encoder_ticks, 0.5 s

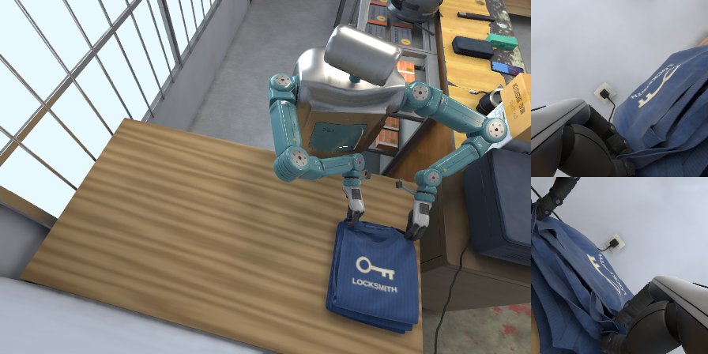R joints 100 -1 -116 113 24 -102 114, 482 40 65, 45 -10 -89, 89 12 44, 1, tips 18 35 124, 21 51 126, 7 51 124. L joints 72 73 -89 129 -3 -46 87, 528 254 65, 45 -10 -89, -87 16 -46, 0, tips 13 -36 124, 21 -49 125, 3 -51 126. Torso joints 230. Base. Camera 854 -309 1045, -49 2 -87, -2 100 4
3187,2032,730,3330,2319,890,3348,1,18,35,124,21,51,126,7,51,124,2872,2877,1038,3515,2019,1526,3041,0,13,-36,124,21,-49,125,3,-51,126,230,0,0,2048

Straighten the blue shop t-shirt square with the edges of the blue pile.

3190,2038,749,3342,2339,890,3341,33,15,24,124,21,70,125,4,70,125,2895,2887,1036,3529,2083,1520,3001,33,15,-22,125,21,-71,125,4,-71,125,230,0,0,2048
